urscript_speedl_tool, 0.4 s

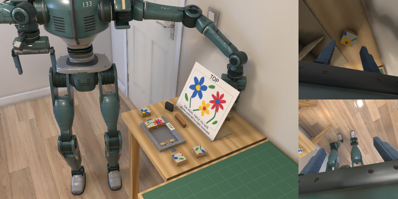R -397 518 908, 0 100 0, -99 0 -16, 110. L 401 763 1098, -1 100 -2, 97 0 -22, 57. Base. Camera 1666, 2 58 82, 100 -3 0

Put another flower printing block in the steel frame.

speedl(in_tool([0.000, 0.000, 0.000, 0.00, 0.00, 0.00]), a=5) # right
rq_move(0) # right
speedl(in_tool([0.004, 0.015, 0.093, 0.00, 0.04, 0.40]), a=5) # left
rq_move(123) # left
set_base([0.000, 0.000, 0.000])
